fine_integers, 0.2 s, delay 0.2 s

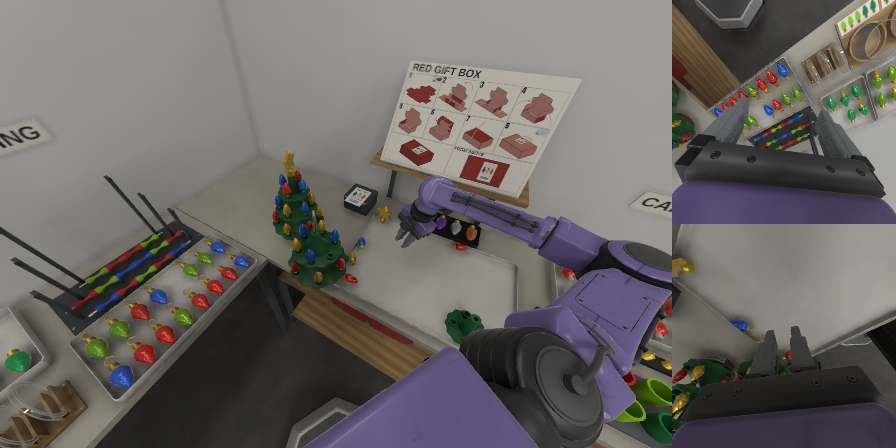R 427 -443 159, 14 12 -98, -99 0 -14, 21. L 475 401 424, 0 0 -100, 21 98 0, 94. Base. Head -28 46. Camera 121 -38 710, 61 -33 -72, -47 -88 0
42739,-44277,15872,-21005,20812,-209,2136,47495,40060,42444,-3278,-31224,68,9400,0,0,0,-4870,8026

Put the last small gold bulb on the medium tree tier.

45665,-39146,14303,-25456,13065,-362,2136,47510,40068,42430,-3277,-31222,75,9400,9,0,5,-4866,8001
